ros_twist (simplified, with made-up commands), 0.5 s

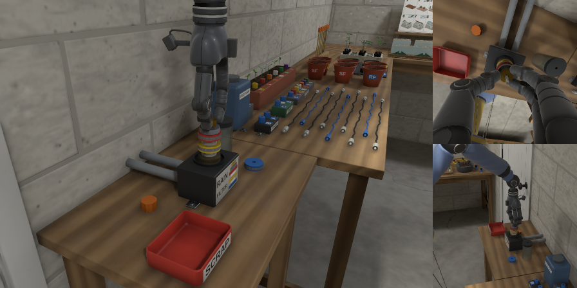R 696 56 174, 4 -4 -100, 49 -87 5, 16, tips 0 -19 177, 15 19 179, -15 19 178. Camera 272 492 398, 61 -67 -42, -73 -68 2

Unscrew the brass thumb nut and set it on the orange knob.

twist: {linear: {x: -0.002, y: -0.005, z: 0.001}, angular: {x: -0.02, y: 0.00, z: 1.72}}
gripper: {position: 0.001}
thumb: {thumb_x: 0.000, thumb_y: 0.000, thumb_z: 0.000}
index: {index_x: 0.000, index_y: 0.000, index_z: 0.000}
middle: {middle_x: 0.000, middle_y: 0.000, middle_z: 0.000}
